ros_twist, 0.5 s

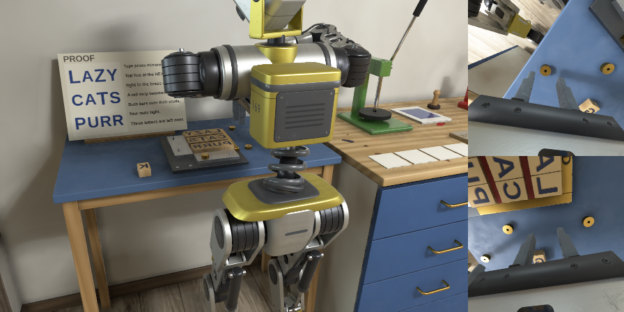R 407 -40 77, 0 -1 -100, 100 9 0, 41. L 202 -131 60, 0 0 -100, 91 42 0, 42. Base. Camera -779 378 490, 87 -29 -41, -32 -95 1

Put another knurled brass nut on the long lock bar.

right_twist: {linear: {x: 0.000, y: 0.000, z: 0.000}, angular: {x: 0.00, y: 0.00, z: 0.00}}
right_gripper: {position: 0.041}
left_twist: {linear: {x: 0.000, y: 0.000, z: -0.060}, angular: {x: 0.00, y: 0.00, z: 0.32}}
left_gripper: {position: 0.042}
cmd_vel: {linear: {x: 0.000, y: 0.000}, angular: {z: 0.000}}
